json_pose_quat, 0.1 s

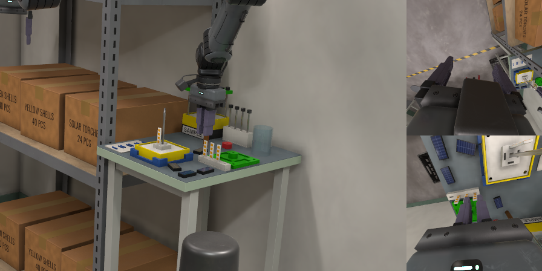R 154 -251 875, 0 0 -100, 86 51 0, 16. L 392 279 1072, 0 0 -100, 0 -100 0, 94. Base. Camera -1610 219 1339, 94 -25 -25, -24 -97 8
{"right": {"position": [0.154, -0.251, 0.875], "rotation": [0.000, 0.495, 0.869, 0.001], "gripper": 0.016}, "left": {"position": [0.392, 0.279, 1.072], "rotation": [0.000, -1.000, 0.000, 0.000], "gripper": 0.094}, "base": [0.000, 0.000, 0.000]}

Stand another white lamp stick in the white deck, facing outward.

{"right": {"position": [0.154, -0.251, 0.871]}}
